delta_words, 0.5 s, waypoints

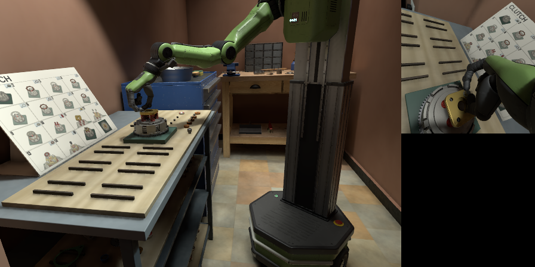R -215 191 856, 0 100 0, -85 0 -52, 0, tips 10 36 107, 25 52 108, 7 44 70, -10 42 62. Base. Camera 1121, -1 31 95, 100 5 0

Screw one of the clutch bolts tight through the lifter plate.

R down 1 tipaway 0t509507495i496493496m500500499r500500499 B500500500
